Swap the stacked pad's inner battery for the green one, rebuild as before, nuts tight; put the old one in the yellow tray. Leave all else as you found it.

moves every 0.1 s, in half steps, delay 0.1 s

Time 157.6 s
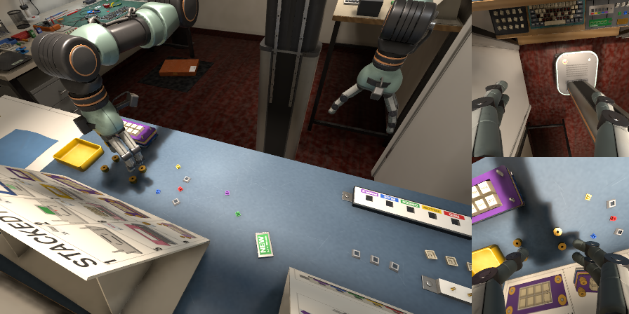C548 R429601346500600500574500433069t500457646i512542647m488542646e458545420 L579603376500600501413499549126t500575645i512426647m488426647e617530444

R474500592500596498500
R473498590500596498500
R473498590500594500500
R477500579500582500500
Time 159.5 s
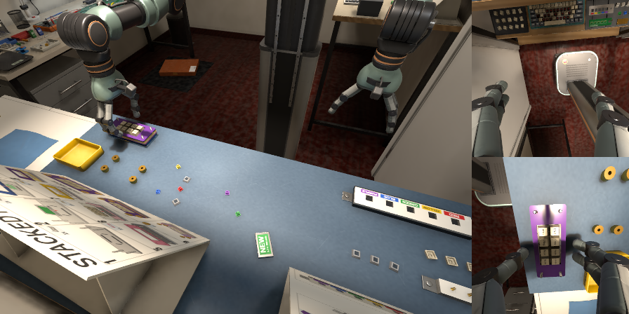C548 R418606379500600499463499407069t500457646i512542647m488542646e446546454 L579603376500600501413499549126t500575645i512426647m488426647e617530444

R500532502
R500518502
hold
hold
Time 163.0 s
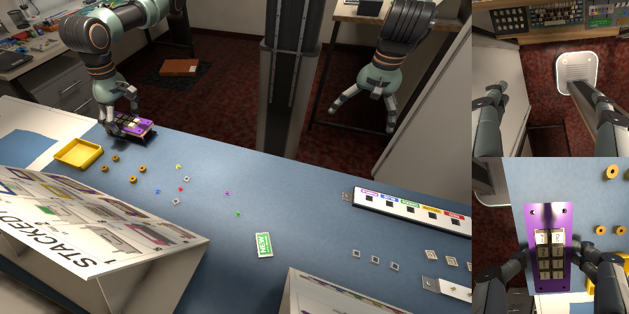C548 R419605379500600498463498407053t500465645i512535647m488535647e446546454 L579603376500600501413499549126t500575645i512426647m488426647e617530444

R500490502
R500484500
R503480491
R505482481500502500500
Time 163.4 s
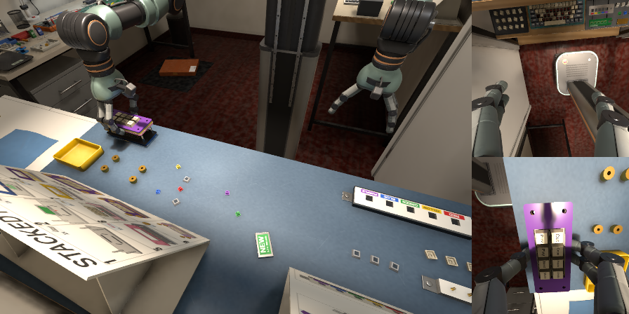C548 R418603378499600498463498407053t500465645i512535647m488535647e446546454 L579602376500600501413499549126t500575645i512426647m488426647e617530444

R506488464
R507494450
R511496433500502500500
R511498425
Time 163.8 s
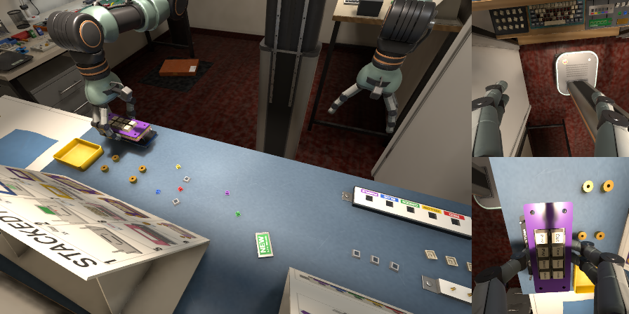C548 R420601369500600498462498408053t500465645i512535647m488535647e448547446 L579602376500600501413499549126t500575645i512426647m488426647e617530444

R511498423500502500500
R509498423
R507498438500502500500
R508498452
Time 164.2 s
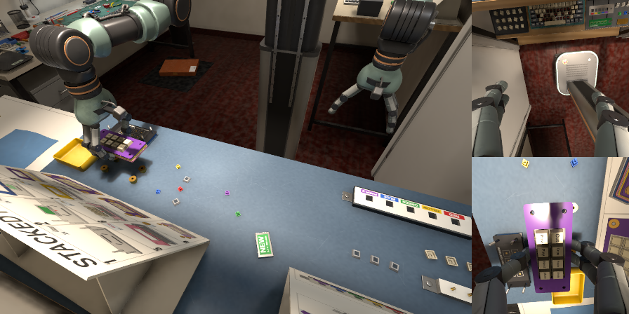C548 R422602352500600499460499408053t500465645i512535647m488535647e453546428 L579603376500600501413499549126t500575645i512426647m488426647e617530444

R505506469498502500500
R503516483
R503532493
R502542498
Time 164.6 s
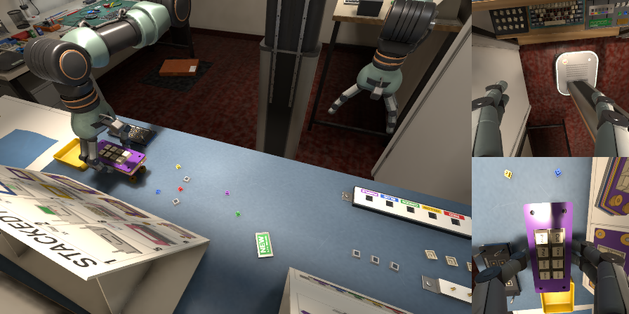C548 R423605346500600499459499409053t500465645i512535647m488535647e454544420 L579603376500600501413499549126t500575645i512426647m488426647e617530444

R500538502
R498528502
R498512502
hold
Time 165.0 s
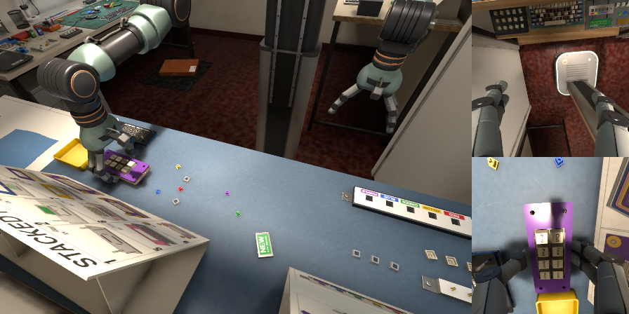C548 R423613345500600499459499409053t500465645i512535647m488535647e454543418 L579603376500600501413499549126t500575645i512426647m488426647e617530444

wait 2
Rt500510499i500491499m500491499
Rt500503500i500497500m500497500
Rt500499500i500501500m500501500
Rt500498500i500502500m500502500
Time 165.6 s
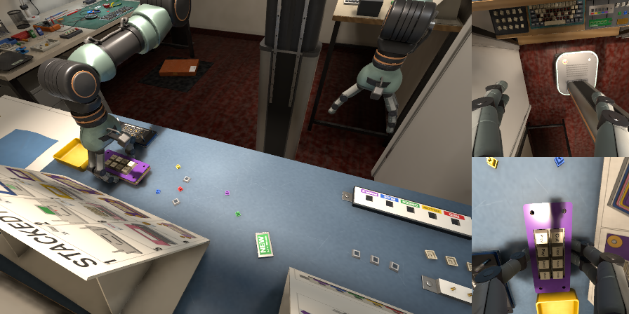C548 R423613345500600498459498409055t500463646i512535647m488535647e454543419 L579603376500600501413499549126t500575645i512426647m488426647e617530444

Rt500497500i500504500m500504500
Rt500496500i500504500m500504500
Rt500494500i500506500m500506500
hold
Ri500503500
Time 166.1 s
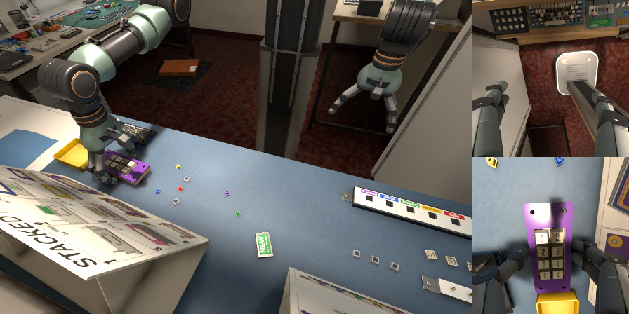C548 R423613345500600498459499409065t500458646i512541647m488540647e454543419 L579603376500600501413499549126t500575645i512426647m488426647e617530444

R502498502
hold
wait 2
R500468502
R501438504
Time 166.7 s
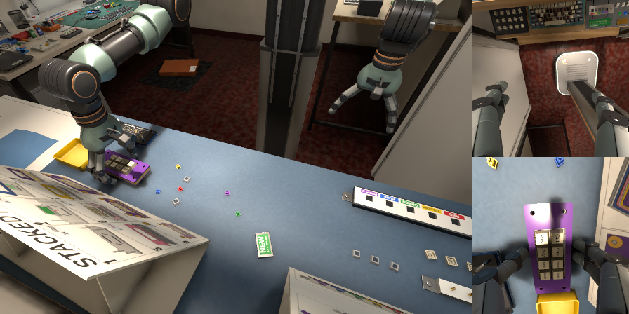C548 R423613345500600498459499409069t500456646i512542647m488542647e454544418 L579603376500600501413499549126t500575645i512426647m488426647e617530444

R498440513
R498462525
R497480539500498500500
R494492556
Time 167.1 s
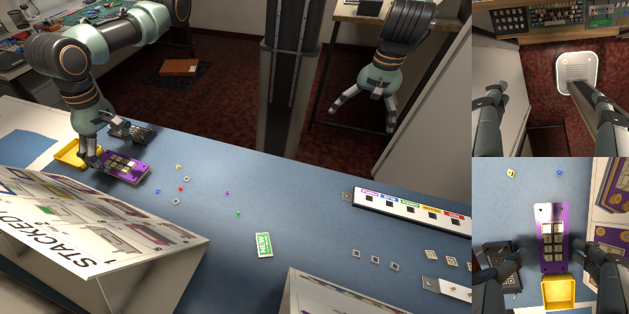C548 R422602348500600498459498409069t500456646i512542647m488542647e454545422 L579603376500600501413499549126t500575645i512426647m488426647e617530444

R489498577500498500500
R488500595500498500500
R491500597500496500500
R492500591
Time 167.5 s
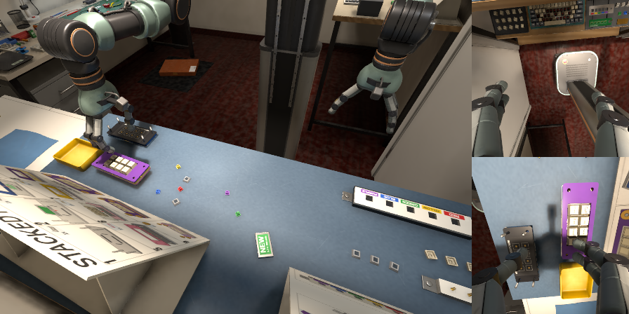C548 R420601363499600498461498408069t500456646i512542647m488542647e451547438 L579603376500600501413499549126t500575645i512426647m488426647e617530444

R493502564
R496504537
R499504516
R501502504
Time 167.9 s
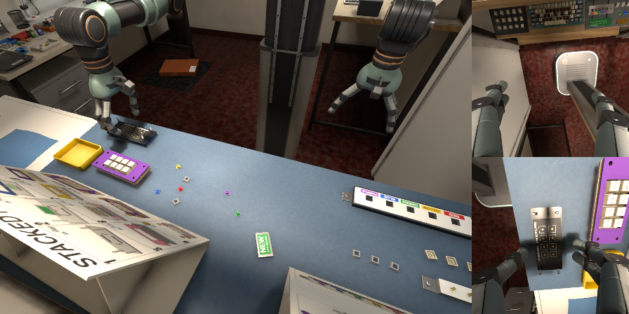C548 R419602378499600498462498408069t500456646i512542647m488542647e446546454 L579602377500600501413499549126t500575645i512426647m488426647e617530444

hold
hold
hold
hold
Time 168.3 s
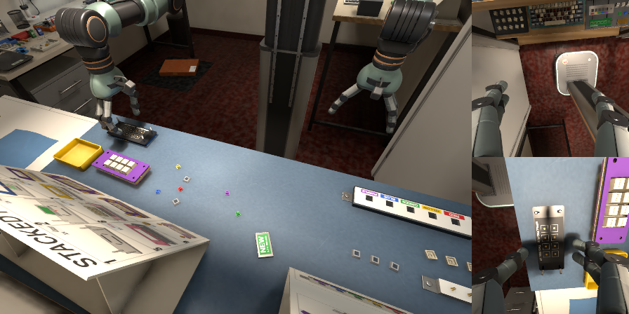C548 R419602379499600498462498408069t500456646i512542647m488542647e445546455 L579603376500600501413499549126t500575645i512426647m488426647e617530444

R500498500
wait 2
R500526500
R500550500500498500500
R502550502
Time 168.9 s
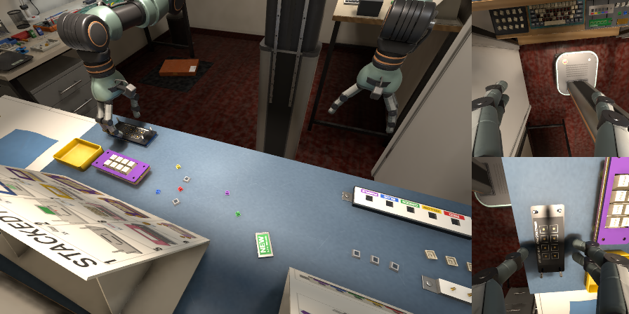C548 R418606379500600498462498408069t500456646i512542647m488542647e446546454 L579603376500600501413499549126t500575645i512426647m488426647e617530444

R500534500
R500518500
hold
R502498502
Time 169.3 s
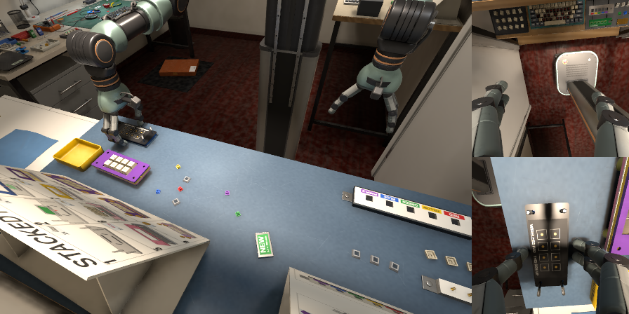C548 R418613378500600498463498407069t500456646i512542647m488542647e448547452 L579603376500600501413499549126t500575645i512426647m488426647e617530444

hold
Rt500504500i500496500m500496500
Rt500505500i500495500m500495500
Rm500495500
